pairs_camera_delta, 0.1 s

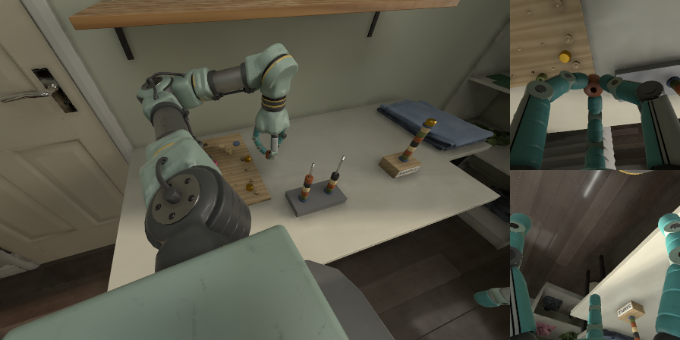R 409 189 266, 0 70 72, -38 -66 64, 142, tips 0 -82 147, 71 41 147, -71 41 147. L 46 -56 594, 0 69 72, 79 -44 42, 17, tips 0 14 146, 15 -9 146, -15 -9 146. Base. Head 67 46. Camera 550, 0 -70 -72

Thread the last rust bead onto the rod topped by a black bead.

R: position x=+0 y=+0 z=+0 rotation rx=+0.1 ry=+0.0 rz=+0.0 | L: position x=+60 y=-23 z=-45 rotation rx=-0.2 ry=+0.0 rz=+0.0 grip=-14 thumb thumb_x=+0 thumb_y=-9 thumb_z=-5 index index_x=-13 index_y=+7 index_z=-7 middle middle_x=+12 middle_y=+7 middle_z=-7 | base forward=+0 left=+0 turn_left=+0.0 | head pan=-0.1 tilt=+0.0
